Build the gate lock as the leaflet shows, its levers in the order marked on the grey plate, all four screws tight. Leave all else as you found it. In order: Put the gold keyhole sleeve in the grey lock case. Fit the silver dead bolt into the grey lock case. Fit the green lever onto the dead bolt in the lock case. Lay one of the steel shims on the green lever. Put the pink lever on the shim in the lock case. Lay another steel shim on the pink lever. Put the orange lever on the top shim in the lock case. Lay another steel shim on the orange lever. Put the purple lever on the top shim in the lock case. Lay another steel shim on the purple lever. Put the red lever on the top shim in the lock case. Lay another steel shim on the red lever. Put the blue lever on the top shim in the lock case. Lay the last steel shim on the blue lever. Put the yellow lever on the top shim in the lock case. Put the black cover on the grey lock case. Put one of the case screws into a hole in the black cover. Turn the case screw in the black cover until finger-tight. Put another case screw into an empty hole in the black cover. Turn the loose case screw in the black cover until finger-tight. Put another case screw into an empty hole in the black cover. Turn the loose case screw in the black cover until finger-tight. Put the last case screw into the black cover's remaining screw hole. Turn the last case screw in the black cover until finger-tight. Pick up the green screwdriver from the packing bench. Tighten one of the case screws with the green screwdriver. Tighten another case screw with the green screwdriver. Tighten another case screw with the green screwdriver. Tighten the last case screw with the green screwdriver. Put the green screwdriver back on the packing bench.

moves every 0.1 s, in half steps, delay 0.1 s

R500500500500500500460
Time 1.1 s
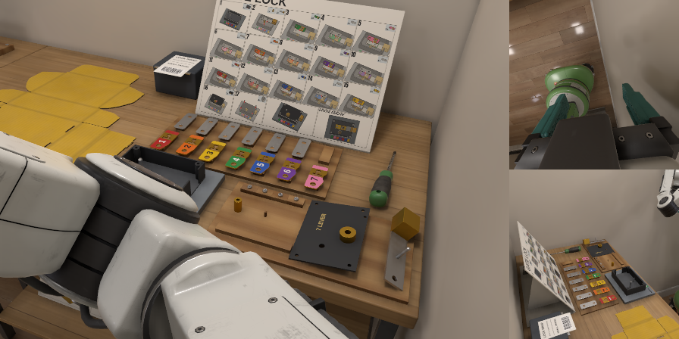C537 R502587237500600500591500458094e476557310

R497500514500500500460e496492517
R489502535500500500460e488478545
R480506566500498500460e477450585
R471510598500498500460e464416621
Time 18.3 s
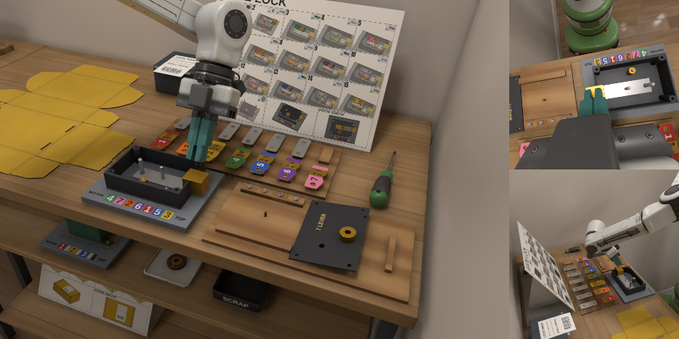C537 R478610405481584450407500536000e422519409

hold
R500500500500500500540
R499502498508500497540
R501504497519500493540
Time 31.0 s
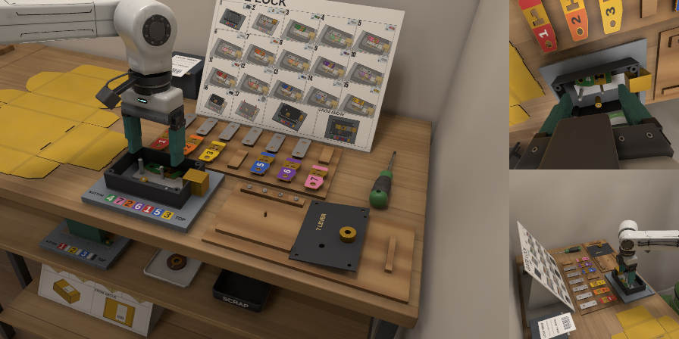C537 R459614414497600493591499458080e390542376

R502508499
R502520499502502499500
R502528499
R500530500
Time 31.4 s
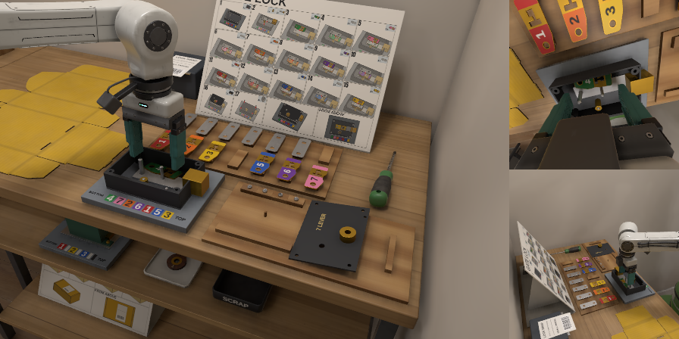C537 R459618413498600494590499457080e391543375

R499528498e506506501
R499524498
R498514501
R500504500
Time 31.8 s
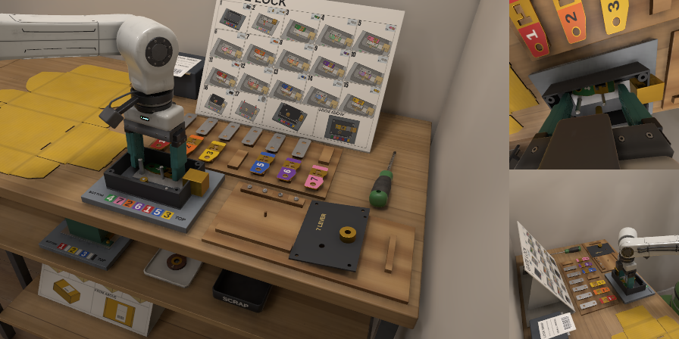C537 R459623413498600494590499457080e392545375

hold
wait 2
R500502500
R500504500
R500506500
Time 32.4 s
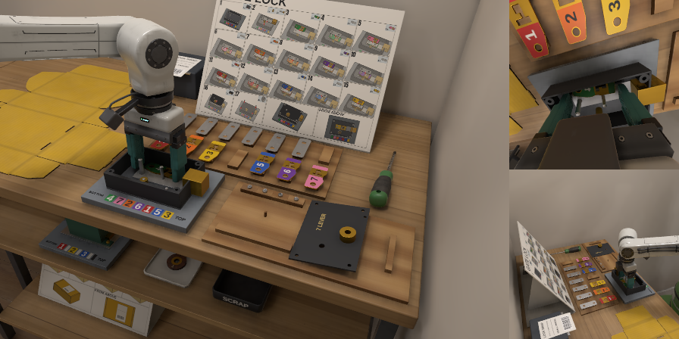C537 R459623413498600494590499457080e392545375

R500504500
R500504500
hold
R502502499
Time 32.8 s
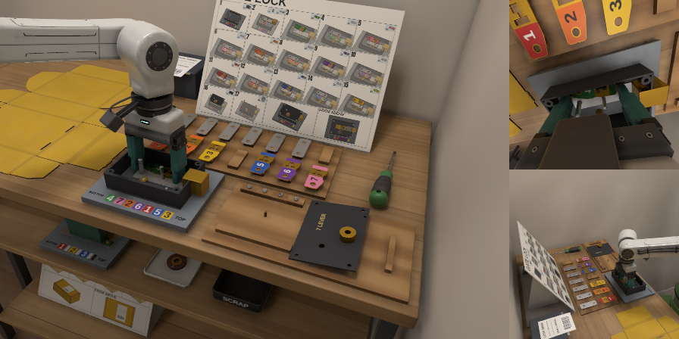C537 R459624414498600494590499457080e392545375

R502502499
hold
R500502500
hold
R500500500
hold
